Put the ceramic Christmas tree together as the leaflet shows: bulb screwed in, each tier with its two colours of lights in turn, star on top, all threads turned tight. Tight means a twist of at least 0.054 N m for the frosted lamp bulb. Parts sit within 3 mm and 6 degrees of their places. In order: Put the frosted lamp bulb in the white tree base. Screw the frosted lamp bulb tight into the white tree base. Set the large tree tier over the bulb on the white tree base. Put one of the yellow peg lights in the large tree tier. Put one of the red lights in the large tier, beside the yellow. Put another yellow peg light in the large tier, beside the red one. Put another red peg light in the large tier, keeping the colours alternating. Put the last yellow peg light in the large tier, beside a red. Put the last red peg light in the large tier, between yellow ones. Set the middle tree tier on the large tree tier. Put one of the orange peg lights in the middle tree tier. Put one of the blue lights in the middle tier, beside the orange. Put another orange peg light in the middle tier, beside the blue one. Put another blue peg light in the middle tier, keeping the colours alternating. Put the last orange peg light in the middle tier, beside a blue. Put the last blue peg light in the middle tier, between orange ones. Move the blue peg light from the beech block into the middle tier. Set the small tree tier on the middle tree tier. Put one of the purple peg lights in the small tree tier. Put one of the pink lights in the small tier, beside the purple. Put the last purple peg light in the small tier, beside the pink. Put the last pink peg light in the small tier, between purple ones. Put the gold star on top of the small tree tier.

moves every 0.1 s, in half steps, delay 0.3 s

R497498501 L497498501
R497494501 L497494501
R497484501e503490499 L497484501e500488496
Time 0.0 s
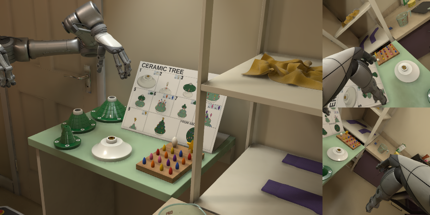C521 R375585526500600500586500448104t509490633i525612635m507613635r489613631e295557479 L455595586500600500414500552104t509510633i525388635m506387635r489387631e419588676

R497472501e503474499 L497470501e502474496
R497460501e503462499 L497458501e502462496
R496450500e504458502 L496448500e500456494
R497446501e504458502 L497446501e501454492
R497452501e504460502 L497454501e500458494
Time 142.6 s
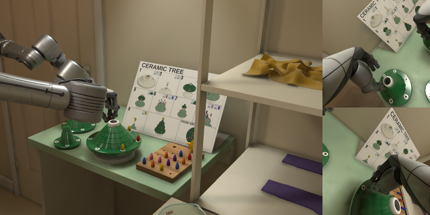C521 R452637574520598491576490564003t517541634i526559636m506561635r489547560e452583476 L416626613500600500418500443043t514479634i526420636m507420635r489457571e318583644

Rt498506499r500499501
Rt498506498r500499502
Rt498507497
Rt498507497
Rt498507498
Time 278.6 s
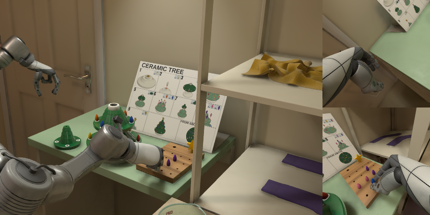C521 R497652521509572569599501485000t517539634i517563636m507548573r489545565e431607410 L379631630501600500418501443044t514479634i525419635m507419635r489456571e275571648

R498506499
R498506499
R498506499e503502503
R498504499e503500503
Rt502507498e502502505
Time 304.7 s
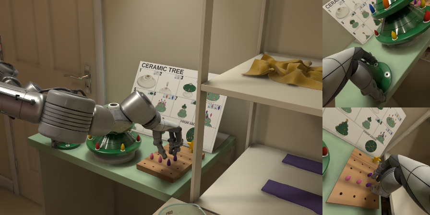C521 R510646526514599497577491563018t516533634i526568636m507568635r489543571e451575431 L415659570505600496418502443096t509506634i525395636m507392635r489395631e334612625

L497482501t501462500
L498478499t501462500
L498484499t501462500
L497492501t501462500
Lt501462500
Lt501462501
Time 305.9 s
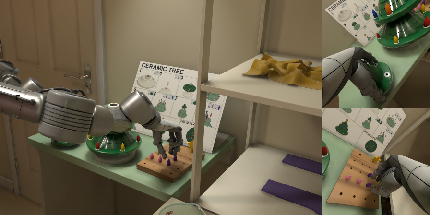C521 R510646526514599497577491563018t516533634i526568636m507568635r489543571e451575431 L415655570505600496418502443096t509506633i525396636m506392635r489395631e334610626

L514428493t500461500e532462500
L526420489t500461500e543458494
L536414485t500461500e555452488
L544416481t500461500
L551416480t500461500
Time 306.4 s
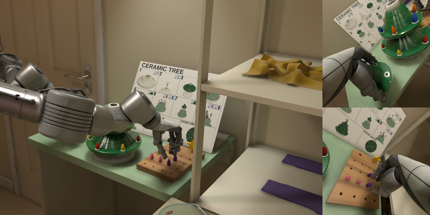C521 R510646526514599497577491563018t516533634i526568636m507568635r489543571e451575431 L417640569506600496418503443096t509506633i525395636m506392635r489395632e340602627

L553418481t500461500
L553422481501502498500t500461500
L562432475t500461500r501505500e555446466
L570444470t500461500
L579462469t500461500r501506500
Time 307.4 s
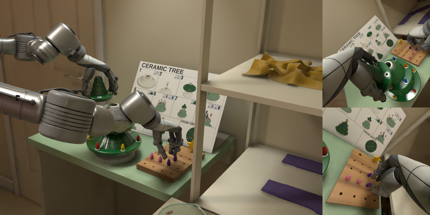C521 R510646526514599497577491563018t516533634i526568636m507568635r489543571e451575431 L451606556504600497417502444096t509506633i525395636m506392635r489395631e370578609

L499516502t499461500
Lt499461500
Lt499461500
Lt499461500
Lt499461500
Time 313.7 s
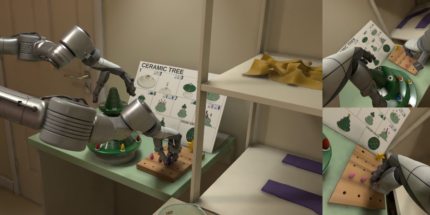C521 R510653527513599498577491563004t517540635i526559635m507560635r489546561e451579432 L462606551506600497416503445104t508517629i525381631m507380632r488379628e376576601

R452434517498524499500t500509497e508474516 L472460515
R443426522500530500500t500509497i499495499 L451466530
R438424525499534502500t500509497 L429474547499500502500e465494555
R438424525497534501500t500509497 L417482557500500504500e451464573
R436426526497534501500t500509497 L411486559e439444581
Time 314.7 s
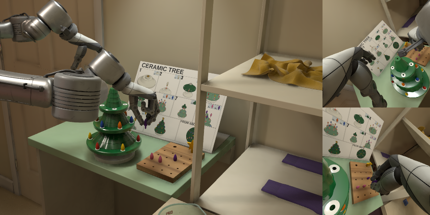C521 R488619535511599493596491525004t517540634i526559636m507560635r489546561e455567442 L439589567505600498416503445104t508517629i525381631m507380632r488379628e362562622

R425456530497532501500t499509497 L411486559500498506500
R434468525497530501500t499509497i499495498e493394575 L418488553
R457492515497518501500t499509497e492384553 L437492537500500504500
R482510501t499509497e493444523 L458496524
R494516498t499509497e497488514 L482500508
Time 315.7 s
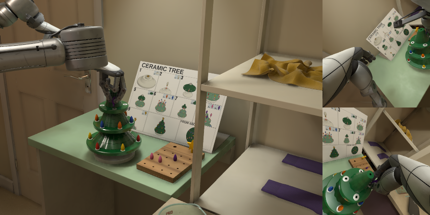C521 R462606545507599488599491486003t517540634i526559636m506560636r489546561e455546468 L406585589501600499417500445104t508517629i525381631m507380632r488379628e329553644

Rt499509497 L496498498
R497500497t499509497 L496498498
Rt499509497
Rt499509498
Rt499509498
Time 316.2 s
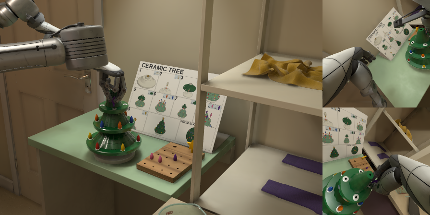C521 R462606544507599488599491486003t517540634i526558636m506560635r489546561e455546468 L406585589500600499417500445104t508517629i525381631m507380632r488379628e329553644

Rt498509497
R498498499500502496500t498509497
R498500499498502488500t498509497e498494514
R496502498498500488500t498508497
R496504498t498508497e497490512
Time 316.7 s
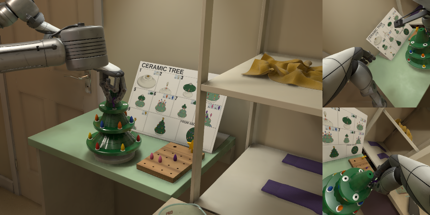C521 R462606544507599488599492486003t517540634i526559636m506560635r489546561e455546467 L406585589500600499417500445104t508517629i525381631m507380632r488379628e328553644

R498508499t498509497e496484509
R499506497t498509497e496488509
R497506497t498509497e496490509
R498506499t498509497e496488509
R498508499t498508497e496490509
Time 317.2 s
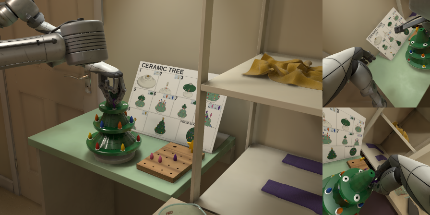C521 R463607544513598487598485486003t517540634i526558636m506560635r489546561e454543470 L405585589500600499417500445104t508517629i525381631m507380632r488379628e328552644

R498506499t498508497e496490509
R497504497t498508498e498492506
Rt498508498e498498504
Rt498506499i499497499m500498499
Rt498506499r500500501
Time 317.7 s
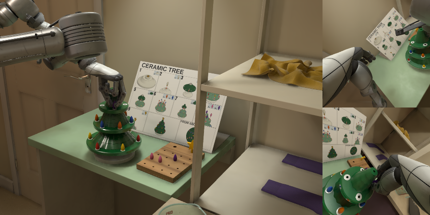C521 R463610544513598487598485486003t517540634i526558636m506560635r489546561e453540471 L406585589500600499417500445104t508517629i525381631m507380632r488379628e328552644

Rt498506498
R498498499t498506498r500499501
Rt498506498
R501498498t498506498
Rt498506498r500500501
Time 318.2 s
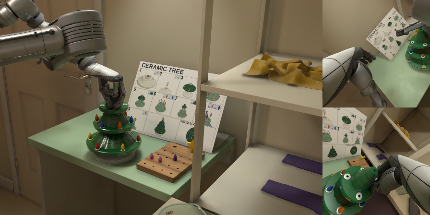C521 R462610544513598487598485486004t517539635i526559636m506560635r489546561e453539471 L406585589500600499417500445104t508517629i525381631m507380632r488379628e328553644

Rt498506498
Rt498506498
R498498499501500498500t498506498
Rt498505499i499497499m500498499
Rt499502500i500499500m500499500
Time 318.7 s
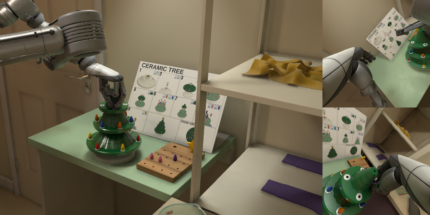C521 R463610544513598487598485486004t517539634i526559636m506560635r489546562e453539471 L406585589500600499417500445104t508517629i525381631m507380632r488379628e328553644

Rt500499500i500501500m500501500
hold
Ri500501500m500501500
Rt500499500i500501500m500501500
Rt500497500i500503500m500503500
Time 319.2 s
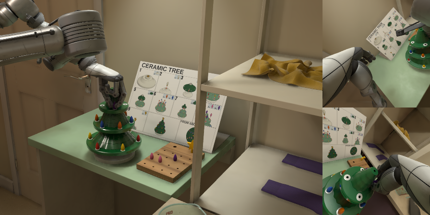C521 R463610544514598487598485486006t516538635i526559636m506561636r489546563e453539471 L406585589500600499417500445104t508517629i525381631m507380632r488379628e328553644

Ri500503500m500503500
Ri500503500r500499502
Rt500501500i500503500r500498505
R499496497t500501500r500499506
R499480497i499501500r500499505e494474504
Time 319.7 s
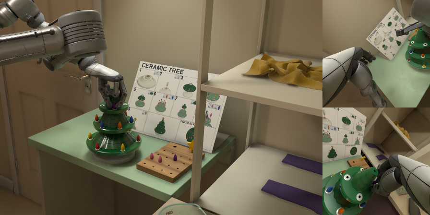C521 R463610544514598487598485486012t516535634i526563636m506564635r489546563e453539471 L406585589500600499417500445104t508517629i525381631m507380632r488379628e328553644

R501462498500498500500t500499500i499501500m500501500r500500503e488452502
R510456496500494500500t500497500i500503500m500503500r500500502e490458487
R523462492499486502500m500503500
R544482488499476502500
R561504484499468502500
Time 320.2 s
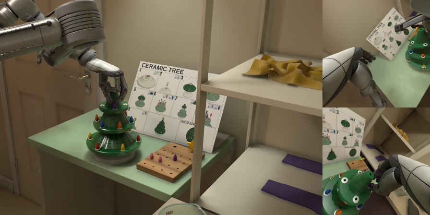C521 R464605544514598488598485487014t516535634i525565636m506565636r489544570e452533471 L406585589500600499417500445104t508517629i525381631m507380632r488379628e329552644

R561524482499466502500
R552536482501464503500
R542546487502464501500
R534554490502464501500e506534459 L496498498
R530562490502464501500e505536461
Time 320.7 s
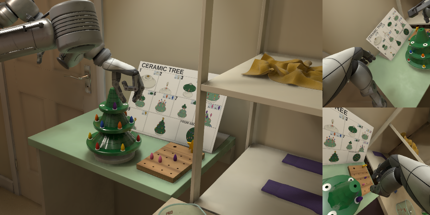C521 R477605541514598490598487513019t516533634i526568636m506568636r489544571e452533458 L406585589500600499417500445104t508517629i525381631m507380632r488379628e328553644

R525566491502464501500e505540467
R525568491501464503500
R527568492501462503500
R526568489502464501500
R526568489502464501500
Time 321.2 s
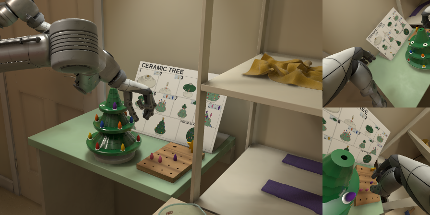C521 R487621539516599494588489545019t516533634i526568636m506568636r489544571e454541446 L406585589500600499417500445104t508517629i525381631m507380632r488379628e328553644

R523566492501464503500
R520564493501470503500e503534499
R510554496502482501500
R503540499
R498522499
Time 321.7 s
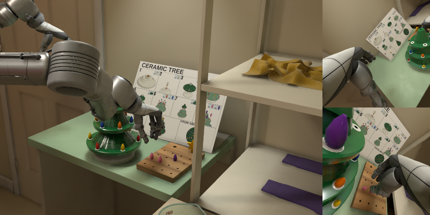C521 R494639537514599499569491572019t516533634i526568636m506568636r489544571e454552440 L406585589500600499417500445104t508517629i525381631m507380632r488379628e328552644

hold
hold
hold
hold
Re502522496
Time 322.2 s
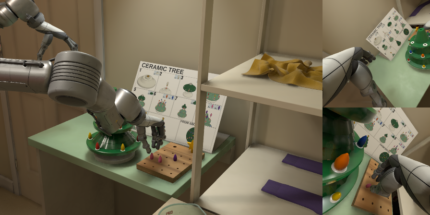C521 R496647537514599500565490576019t516533634i526568636m506568636r489544571e455558440 L406585589500600499417500445104t508517629i525381631m507380632r488379628e329552644

Re497546486
Re496558483
Re493558484
Re492562488
Re490558487
Re489564491
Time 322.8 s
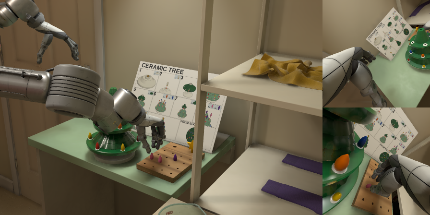C521 R495647537514599500565491576019t516533634i526568636m506568636r489544571e454565437 L406585589500600499417500445104t508517629i525381631m507380632r488379628e329553644

R497498501e486568497
Re487556499
hold
hold
hold
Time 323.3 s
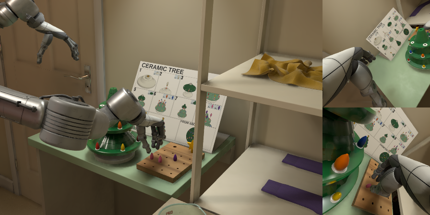C521 R495647537514599500565491576019t516533634i526568636m506568636r489544571e451581432 L406584589500600499417500445104t508517629i525381631m507380632r488379628e328552644

R498500499
R496512498499498502500
R496526500
R497530501
R497528501
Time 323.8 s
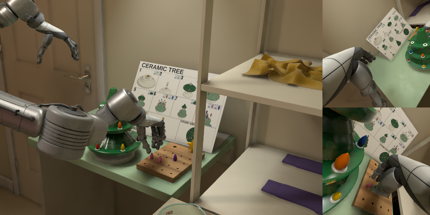C521 R496647537514599500565491576019t516533634i526568636m506568636r489544571e450585432 L406585589500600499417500445104t508517629i525381631m507380632r488379628e329553644

R498516499
hold
hold
R496498500498500499500t500503500i500497500m500498500
Rt501506500i500493500m500495500
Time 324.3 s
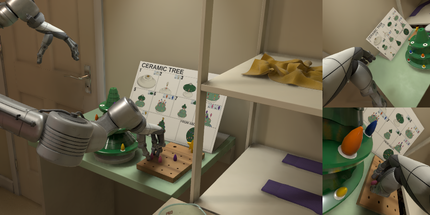C521 R495654537513599500564491576019t516533634i526568636m506568636r489544571e449589433 L406585589500600499417500445104t508517629i525381631m507380632r488379628e329553644

Rm500495500
Rt501505500i500493500m500494500
Rt501504500i500493500m500494500
Rt500500499i499493499m500494500
Rt500504499i499497499m500498499
R498498499t501509497i499497498m500498498r500500499
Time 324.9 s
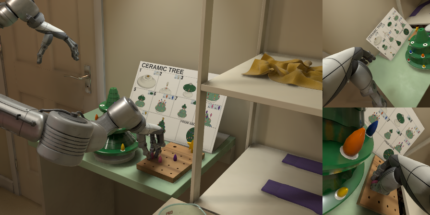C521 R495654537514599499564492576007t517538635i526561636m506562636r489544571e449589433 L406585589500600499417500445104t508517629i525381631m507380632r488379628e329553644

Rt502513496i499497498m500498497r500500497
Rt501511497i499495498
Rt501510497i498494498m500495498r500500497
Rt501509497r500500497
Rt501509497r500500497
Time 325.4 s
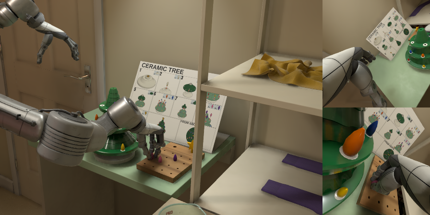C521 R495654537514599499564492576004t517540634i526559636m507560635r489544570e449589433 L406585589500600499417500445104t508517629i525381631m507380632r488379628e329553644

hold
R498490499t501510497r500501497
R498482499
R497470501
R496460500t501510497r500501498
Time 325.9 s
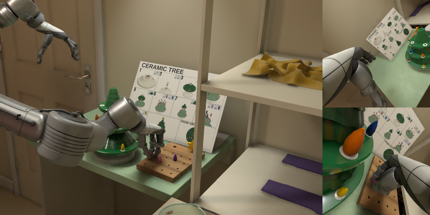C521 R495654537514599499564492576003t517540634i526559636m507560635r489544565e449589433 L406585589500600499417500445104t508517629i525381631m507380632r488379628e329553644

R495442502
R490426504500496500500
R480412511500484500500t501510497r500501499
R472400517500474500500t501510497
R466394521500468500500t501510497
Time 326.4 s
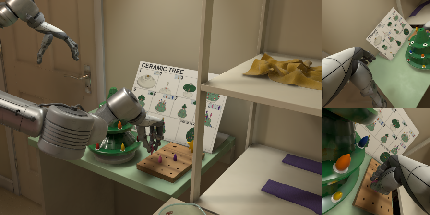C521 R495645537514599499564492576003t517540634i526559636m507560635r489546561e450584432 L406585589500600499417500445104t508517629i525381631m507380632r488379628e329553644

R462396524499466502500t501510497
R458400528499466502500t501510497e509428515
R452406532500466500500t500510497
R437430544500466500500t500510497
R428462551499468502500t500510497
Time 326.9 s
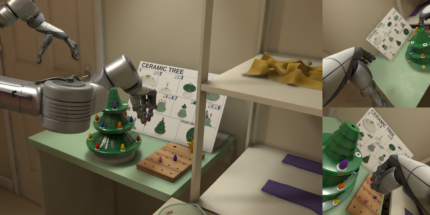C521 R488619542514599503544491589003t517540634i526559636m507560635r489547560e452567431 L406585589500600499417500445104t508517629i525381631m507380632r488379628e329553644

R443492540499478502500t500510497
R464506524501488503500t500510497
R483508510502494501500t500510497
Rt500510497
Rt500510497
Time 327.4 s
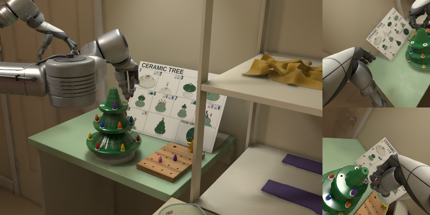C521 R473604553513599506518492598003t517540634i526559636m507560635r489547560e454558437 L406585589500600499417500445104t508517629i525381631m507380632r488379628e329553644

Rt500510497
Rt500510497
R497500501t500510497
R497502503503500499500t500510497
R496504500t500510497
R496506498t500510497
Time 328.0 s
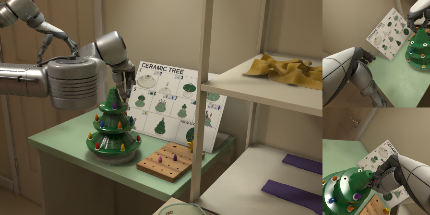C521 R471606555512599507515491598003t517540634i526559636m507560635r489547560e454559438 L406585589500600499417500445104t508517629i525381631m507380632r488379628e329553644

R498506499t500510497
R497506501t500510497
R497508501t500509497
R498508499t500509497
R496506498t500510497
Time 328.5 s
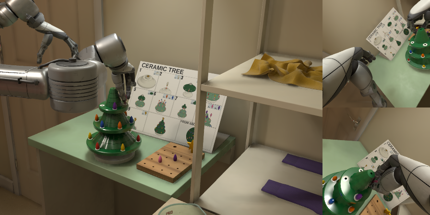C521 R471607555513599508515490598003t517540634i526559636m507560635r489547560e454560438 L406585589500600499417500445104t508517629i525381631m507380632r488379628e329553644

R496506498t500510497
Rt500510497
Rt500510497
Rt500510497
Rt500510497
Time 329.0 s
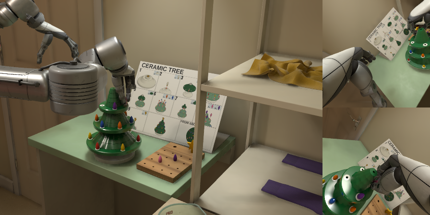C521 R471610555513599508515490598003t517540634i526559636m507560635r489547560e454562438 L406585589500600499417500445104t508517629i525381631m507380632r488379628e329553644

Rt500507498i499496498m500496498
Rt500502499i500499499m500499499
Rt500499500i500501500m500501500
hold
Ri500501500m500501500
Rt500499500i500501500m500501500
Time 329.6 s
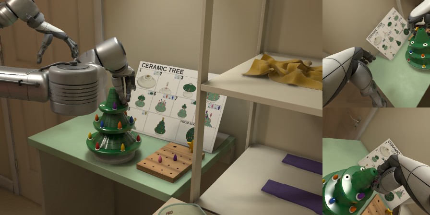C521 R471610555513599508515490598004t517539634i526559636m507560635r489547560e454562438 L406585589500600499417500445104t508517629i525381631m507380632r488379628e329553644

Rt500497500i500503500m500503500
Rt499496500i499504500m500504500
Rt500498500m500503500r500499502
Ri500503500m500501500r500498505
R498496499t500501500i500501500r500497507
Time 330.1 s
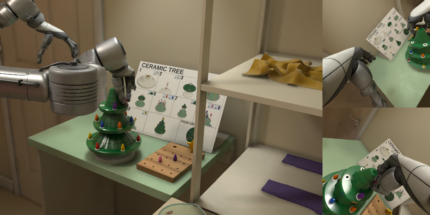C521 R471610555513599508515490598009t516537634i526561636m507563636r489547560e454562438 L406585589500600499417500445104t508517629i525381631m507380632r488379628e329553644

R498480499t500501500r500498507
R500466500t500499500i500502500m500501500r500499505
R521482502499504497500t500498500i500503500m500503500r500500503
R546514504497510497500r500500502
R567540505498514495500
